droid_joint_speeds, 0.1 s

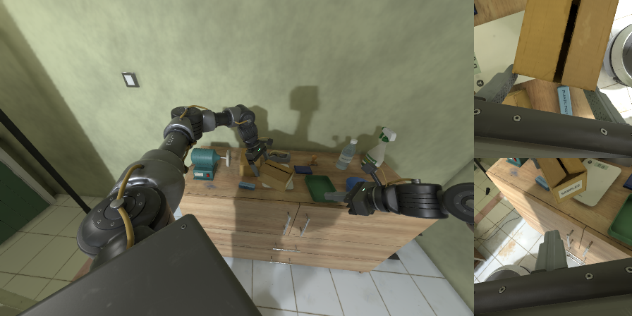R joints 77 4 -67 73 -62 4 -119, 574 146 1015, -1 77 -63, 100 2 1, 0. L joints 91 58 -97 72 -66 21 -149, 594 462 927, 21 -38 -90, -96 -26 -12, 98. Torso joints 727. Camera 105 69 1438, 51 62 -59, 77 -63 0

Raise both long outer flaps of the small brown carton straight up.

[-0.10, -0.36, -0.24, -0.60, 0.25, 0.04, -0.26, 1.00, -0.04, -0.19, 0.05, 0.37, -0.01, -0.08, 0.03, 0.14, -0.001]
